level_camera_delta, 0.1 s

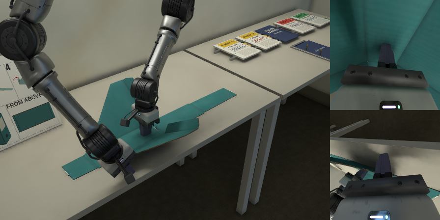R -110 750 791, 36 88 30, -67 47 -57, 0. L -67 766 1005, 0 100 0, -65 0 76, 0. Base. Camera 781, 0 56 83, 100 0 0

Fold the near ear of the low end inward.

R494504511500500500501 L500508501500500500501
